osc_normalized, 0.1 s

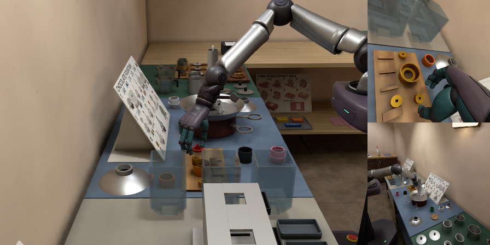R 615 49 65, -1 0 -100, 71 70 -1, 47, tips 15 16 124, 23 78 125, 6 78 126, -10 40 67, -21 39 60. Base. Camera 658 1208 642, 0 -92 -39, -100 1 -1

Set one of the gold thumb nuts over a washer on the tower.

[0.000, 0.000, 0.000, 0.000, 0.000, 0.000, 0.01, 0.000, 0.000, 0.000, 0.000, 0.000, 0.000, 0.000, 0.000, 0.000, 0.000, 0.000, 0.000, 0.000, 0.000, 0.000, 0.000, 0.000, 0.000]
